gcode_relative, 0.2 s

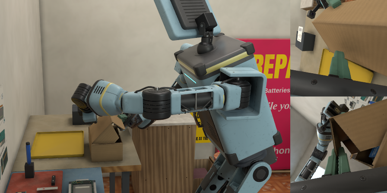R 454 -41 128, 43 84 34, 61 0 -79, 3. L 564 9 144, -22 -67 -71, 1 72 -69, 0. Base. Camera 639 1555 693, -18 -94 -28, -98 18 2

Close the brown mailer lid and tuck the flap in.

T1 G91 G1 X0.0 Y0.0 Z0.0 A0.0 B0.0 C0.0 S23.1
T2 G91 G1 X-4.9 Y-3.4 Z-7.1 A-0.5 B1.2 C-0.6 S0.0
